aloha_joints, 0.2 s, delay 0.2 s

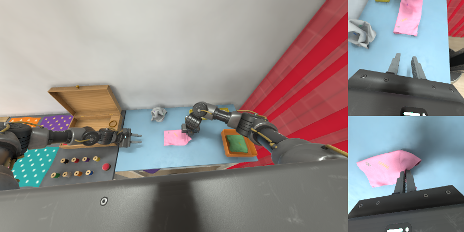R joints 45 20 -72 85 -76 -46 144, 456 -135 84, 12 3 -99, -6 -100 -3, 4. L joints 60 47 -120 93 -2 9 31, 431 198 106, 14 -71 -69, -98 1 -21, 30. Torso joints 916. Base. Head -5 57. Camera 120 -6 838, 54 -5 -84, -9 -100 0
[1.044, 0.819, -2.091, 1.622, -0.041, 0.154, 0.541, 0.27, 0.779, 0.355, -1.265, 1.484, -1.334, -0.802, 2.512, 0.04, 0.916, 0.000, 0.000, 0.000, -0.086, 0.995]

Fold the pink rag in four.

[1.045, 0.820, -2.091, 1.623, -0.042, 0.154, 0.541, 0.27, 0.888, 0.271, -1.421, 1.467, -1.360, -0.744, 2.690, 0.00, 0.915, 0.000, 0.000, 0.000, -0.083, 0.996]
